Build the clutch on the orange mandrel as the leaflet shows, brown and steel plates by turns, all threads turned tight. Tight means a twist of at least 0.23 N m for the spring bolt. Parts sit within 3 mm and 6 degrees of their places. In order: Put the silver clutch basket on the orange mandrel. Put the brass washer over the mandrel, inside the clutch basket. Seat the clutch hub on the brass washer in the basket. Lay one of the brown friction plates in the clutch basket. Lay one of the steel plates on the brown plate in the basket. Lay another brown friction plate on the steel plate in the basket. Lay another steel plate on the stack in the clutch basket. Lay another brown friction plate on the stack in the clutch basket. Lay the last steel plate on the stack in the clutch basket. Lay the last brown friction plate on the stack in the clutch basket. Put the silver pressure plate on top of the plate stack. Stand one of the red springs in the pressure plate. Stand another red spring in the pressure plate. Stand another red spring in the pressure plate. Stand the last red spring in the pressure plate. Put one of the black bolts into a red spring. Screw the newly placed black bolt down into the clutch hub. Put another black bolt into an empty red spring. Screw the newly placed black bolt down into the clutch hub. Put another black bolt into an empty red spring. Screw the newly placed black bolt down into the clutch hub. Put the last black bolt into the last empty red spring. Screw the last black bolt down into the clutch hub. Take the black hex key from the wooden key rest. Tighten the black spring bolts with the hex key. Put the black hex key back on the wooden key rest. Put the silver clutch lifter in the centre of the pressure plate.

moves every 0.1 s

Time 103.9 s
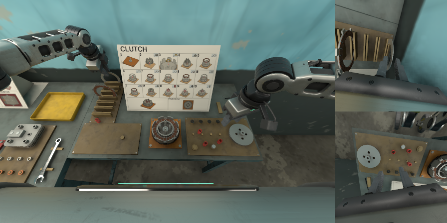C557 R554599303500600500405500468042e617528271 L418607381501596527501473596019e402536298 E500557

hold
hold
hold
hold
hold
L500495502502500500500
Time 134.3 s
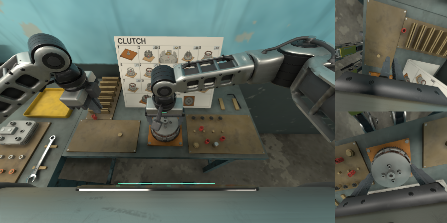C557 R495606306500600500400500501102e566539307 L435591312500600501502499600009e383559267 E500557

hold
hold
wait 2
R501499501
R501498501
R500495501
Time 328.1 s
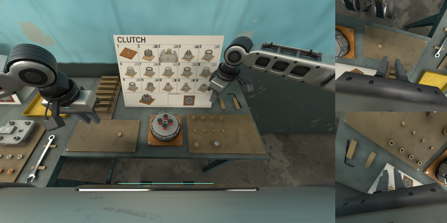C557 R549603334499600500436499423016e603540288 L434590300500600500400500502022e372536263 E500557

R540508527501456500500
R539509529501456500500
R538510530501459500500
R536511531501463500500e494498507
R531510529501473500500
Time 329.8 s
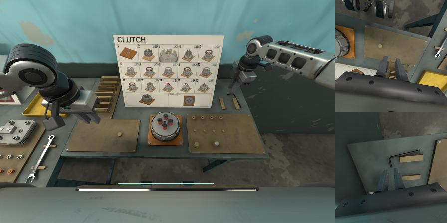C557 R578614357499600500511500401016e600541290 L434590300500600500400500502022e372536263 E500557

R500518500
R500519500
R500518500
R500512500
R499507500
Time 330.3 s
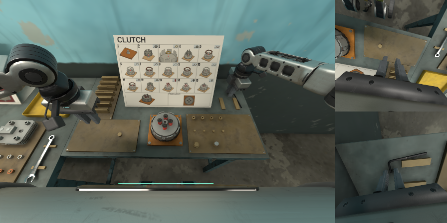C557 R578622357499600500511500401016e597545291 L434590300500600500400500502022e372536263 E500557

hold
hold
R500501500500500500484
hold
hold
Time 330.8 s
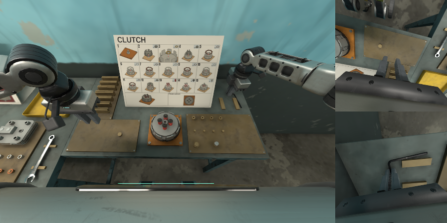C557 R577622357499600500511500401004e597546291 L434590300500600500400500502022e372536263 E500557

hold
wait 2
R500496500 L505497501499500498500
R500491500 L511494501498500495500
R501482501 L519489502497500491500
R499475499 L526485503496500487500
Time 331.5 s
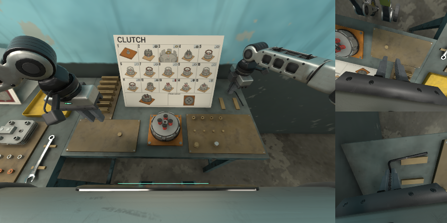C557 R577617357499600501511501401004e598544290 L441586300510599496400510501022e373536265 E500557

R493472494499500502500 L530482504495500485500
R485473489499500504500 L532481504495500484500
R475475481499499507500e513488492 L533481503495500484500
R466476475498498509500 L532480503494499484500
R462476471498493511500 L532479504494499484500
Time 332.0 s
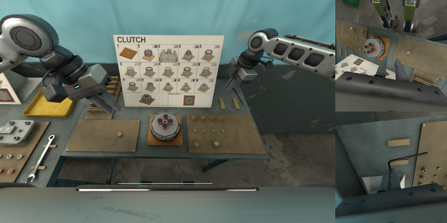C557 R565602347488599499514500401004e605538286 L458575302539591486408539498022e377538271 E500557

R460476471500488511500 L532480504495500484500
R461477470501483511500 L532480504495500484500
R460477470502480512500 L531479504495500484500
R460477471504479512500 L531479503495500484500
R460477472505480512500 L530480504495499485500e508505510
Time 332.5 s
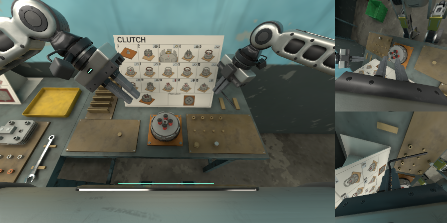C557 R543589331469595496545512412004e609537281 L476564304564574478423564493022e382541278 E500557

R458477473505480512500 L526483504496499488500
R458478473505480511500 L521487503497500491500
R458478473506481511500e496499505 L514493502
R458477474508481512500e495498506 L507497501500500498500
R458477474509481512500e494500507 L503499500
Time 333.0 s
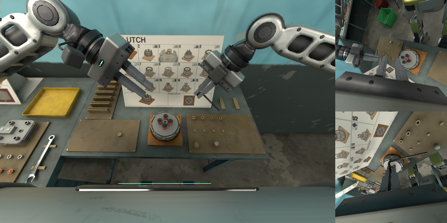C557 R520577317451587493569534436004e608536283 L484559305572565475431572490022e386543282 E500557

R458477474509482512500
R458477474509483512500
R458477474510483512500
R459477475510485511500
R462480477508488511500
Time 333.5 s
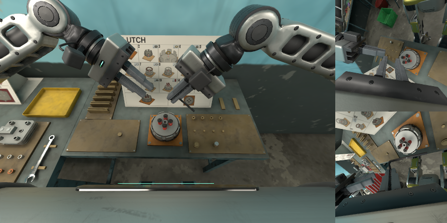C557 R497564303436576491575558468004e601538290 L484559305572565475431572490022e386543282 E500557

R468486481504493509500
R476493486501498505500e486500511
R486498493
R493501498500500501500
R498502500
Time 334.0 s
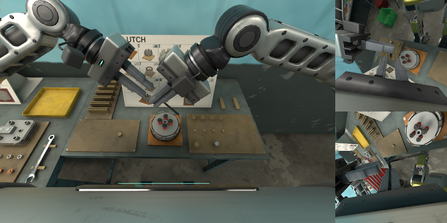C557 R487562298431572490571564472004e595539294 L484559305572565476431572490022e386543282 E500557

hold
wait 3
L501501500499500500500
L503503499
L507507498499500500500
L510509497498500500500
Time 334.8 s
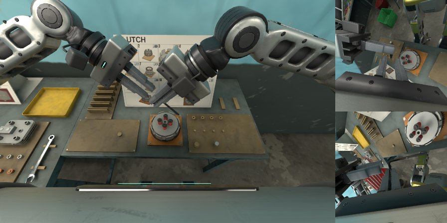C557 R487562298431572490571564472004e595539294 L486561305572565475431572489022e387544283 E500557

L512511496
L514513496499499500500
L515514495
L515514494
L514512495
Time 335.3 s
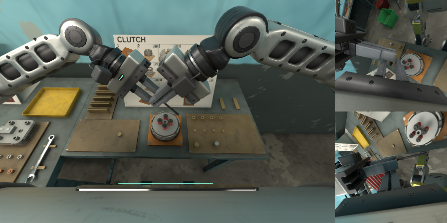C557 R487562298431572490571564472004e595539294 L493568302572565474431571487022e391548285 E500557

L511510496
L508507497
L504504498
L502502500
hold
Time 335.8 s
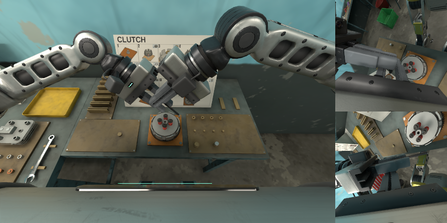C557 R487562298431572490571564472004e595539294 L497571301572565474431571487022e393550287 E500557

hold
L500499500500500500478
hold
hold
L500500500
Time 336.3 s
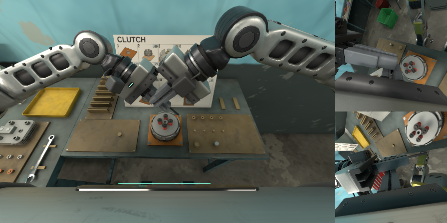C557 R487562298431572489571564472004e595539294 L497571301572565474431572488005e393550287 E500557

hold
hold
R500500500500501500512
hold
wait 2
R501499500
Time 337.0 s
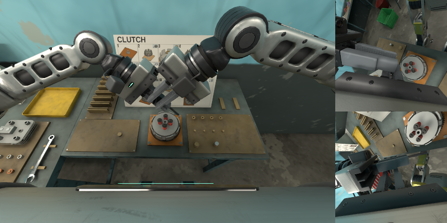C557 R487562298431572490571564472016e595539294 L497571301572565474431571487004e393550287 E500557

R503497501
R508492501
R513487502
R518481503
R523477504
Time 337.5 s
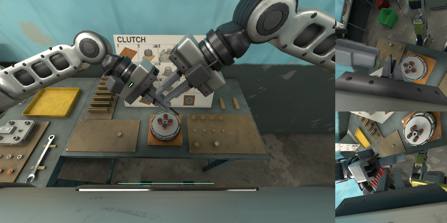C557 R494555299431572490571564472016e599536291 L497571301572565474431571487004e393550287 E500557

R528474504 L499500500500500501500
R533474503 L499501501500498503500
R538477503 L499503502501496507500
R541481503e524490472 L498505503501494512500
R541483502e522490471 L497506503501492515500
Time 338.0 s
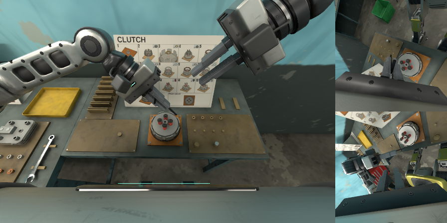C557 R514542300431572490571564472016e612531279 L496573302564574480423562483004e394548289 E500557

R540484502e520493471 L496507503502491516500
R533487502e514494477 L495507503502491516500
R523491501 L495506503502492516500
R513495501 L495506503502492516500
L495506503501491516500
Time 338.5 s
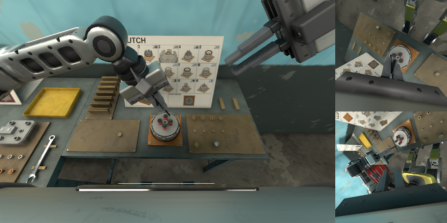C557 R528537301431572490571564472016e619528268 L494577303541591491412537471004e400541296 E500557

L495505503501491517500
L495505503502491517500
L495505503502491516500
L494505503502491516500
L495504502501492515500
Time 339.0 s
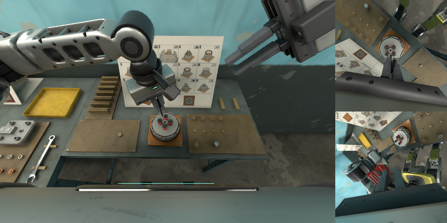C557 R528537301431572490571564472016e619528268 L491580305512599499411510456004e412535303 E500557

L496505502501493513500
L497505501501495510500
R500500500 L498504501501497505500
L499502500500499502500
hold
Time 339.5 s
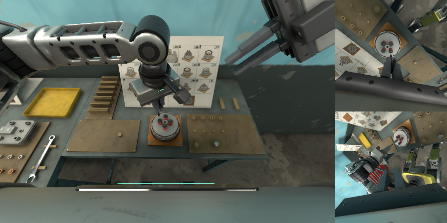C557 R528537301431572490571564472016e619528268 L490582306499600501413500450004e418533306 E500557

L500501500500500500500
hold
hold
hold
L500504500
L500508500
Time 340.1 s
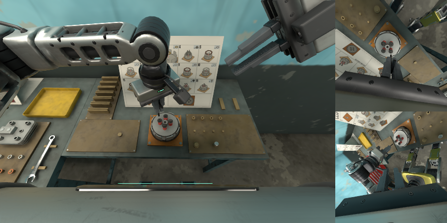C557 R528537301431572490571564472016e619528268 L490583306499600501413500450004e418533306 E500557

L501512501e500502500
L501514501
L500511500
L500508500
L500506500
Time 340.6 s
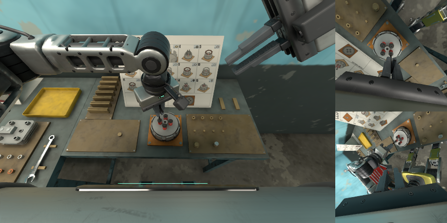C557 R528537301431572490571564472016e619528268 L490588306499600501413500450004e418535306 E500557

L500504500
L500503500500502500500
L500502500500504500500
L500502500500508500500
L499502500500513500500
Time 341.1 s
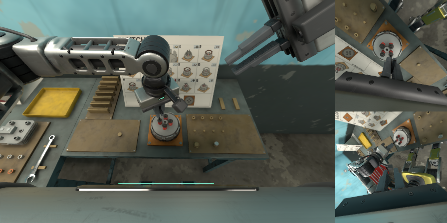C557 R528537301431572490571564472016e619528269 L490589306499600501410500456004e418536306 E500557

L499502500500517500500
L499502500500518500500
L499502500500518500500
L499502500500518500500
L500502500500516500500
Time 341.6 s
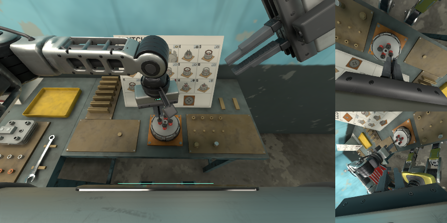C557 R528537301431572490571564472016e619528268 L489589306499600501401500485005e417535306 E500557

L500502500500512500500
hold
L500502500500504499500
hold
hold
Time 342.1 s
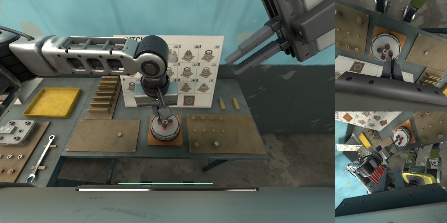C557 R528537301431572490571564472016e619528268 L489589306499600501400499494005e417535306 E500557

L501502500500496500500
L501502500500489500500
L501502501500486499500
L500501501500486500500
L500499500500491500500
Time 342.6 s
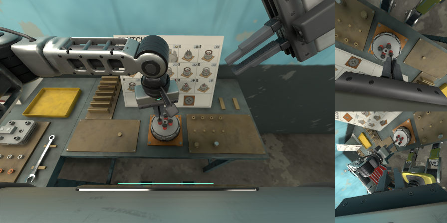C557 R528537301431572490571564472016e619528268 L490589306499600501403500476005e418536306 E500557

L500496500
L501493500501501500500
L502491500500504500500
L504493500500509500500
L506495500500513500500e506492503
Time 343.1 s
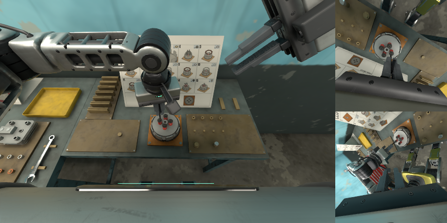C557 R528537301431572490571564472016e619528268 L490586306499600501402500480004e419534306 E500557

L507497499500515500500
L507499499500516500500
L507500500500517500500
L508499500500517500500
L508499499500517500500
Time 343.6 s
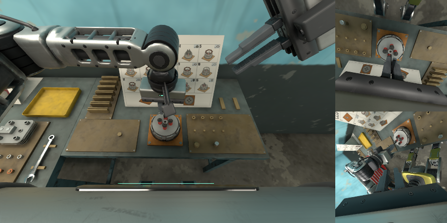C557 R528537301431572490571564472016e619528269 L494585305500600501401500511004e423532308 E500557

L508499499500517500500
L507500499500516500500
L507500500500516500500
L506500500500514500500
L505501500500511500500
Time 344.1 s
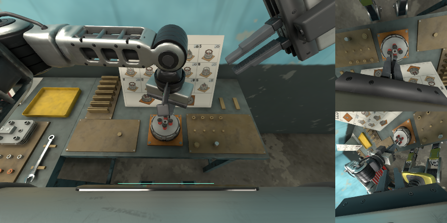C557 R528537301431572490571564472016e619528269 L498585305500600501409499540004e426531308 E500557

L503503500500507500500
L502503499500504500500
hold
hold
hold
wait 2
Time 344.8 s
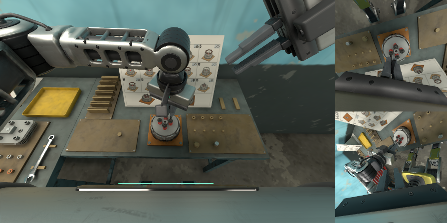C557 R528537301431572490571564472016e619528269 L499586305500600501412499547004e427532309 E500557

L500502501
L500504501
L500506500
L500506500
L500505500
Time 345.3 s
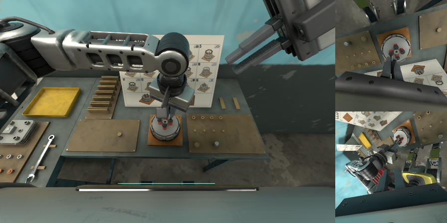C557 R528537301431572490571564472016e619528269 L499588305500600501412499547004e427533308 E500557

L500504500
L500504500500501499500
L500504500500503499500
L500502500500509500500
L500502501500514500500
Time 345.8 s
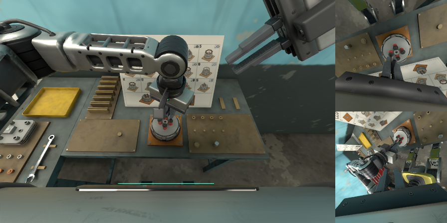C557 R528537301431572490571564472016e619528269 L499589305500600501417500555004e427534308 E500557

L500502501500516500500
L500502501500517500500
L500502501500518500500
L500502501500519499500e499495500
L500502500500516499500
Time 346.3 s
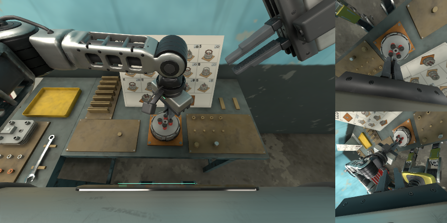C557 R528537301431572490571564472016e619528269 L499589305501600501437500577005e427533309 E500557

L500502500500512499500
hold
L501502500500504500500
hold
hold
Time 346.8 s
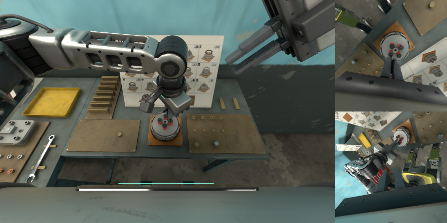C557 R528537301431572490571564472016e619528269 L499589305500600501442499581005e427532309 E500557

L501502500500496499500
L501502500500489499500
L501502500500486499500
L500501500500486500500
L500499500500491500500
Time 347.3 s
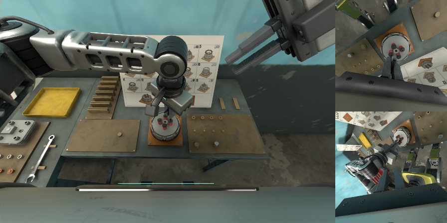C557 R528537301431572490571564472016e619528268 L499589305501600501427499568005e427533308 E500557

L500496500
L497492503500497500500
L494490507500494500500
L491492511500492500500
L490496513500491500500
